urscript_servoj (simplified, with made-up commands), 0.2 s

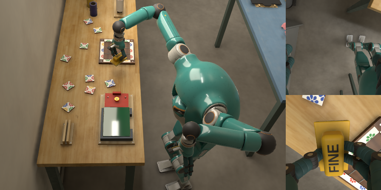R joints 129 114 -103 116 106 -91 86, 366 -441 135, -1 -1 -100, 50 -86 1, 26, tips 0 -22 145, 12 21 146, -12 21 146. L joints 59 132 -20 122 -47 91 -62, 298 378 240, 0 0 -100, 0 -100 0, 126, tips 0 75 145, 12 -74 147, -12 -74 147. Torso joints 438. Base. Camera 768 955 1518, -25 -59 -77, -95 31 7
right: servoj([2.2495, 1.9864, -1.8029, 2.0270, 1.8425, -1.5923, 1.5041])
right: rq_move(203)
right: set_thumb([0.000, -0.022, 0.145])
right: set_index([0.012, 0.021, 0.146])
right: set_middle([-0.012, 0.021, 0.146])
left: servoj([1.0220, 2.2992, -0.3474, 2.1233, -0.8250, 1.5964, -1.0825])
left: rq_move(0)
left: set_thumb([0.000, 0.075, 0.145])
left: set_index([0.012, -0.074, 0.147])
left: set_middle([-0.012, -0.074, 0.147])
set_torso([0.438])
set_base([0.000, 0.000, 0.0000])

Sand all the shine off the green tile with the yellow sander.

right: servoj([2.2302, 1.8377, -1.7721, 2.0486, 1.8786, -1.5314, 1.5231])
right: rq_move(233)
right: set_thumb([0.000, 0.005, 0.132])
right: set_index([0.012, 0.001, 0.138])
right: set_middle([-0.012, -0.002, 0.138])
left: servoj([1.0227, 2.2991, -0.3488, 2.1231, -0.8248, 1.5958, -1.0832])
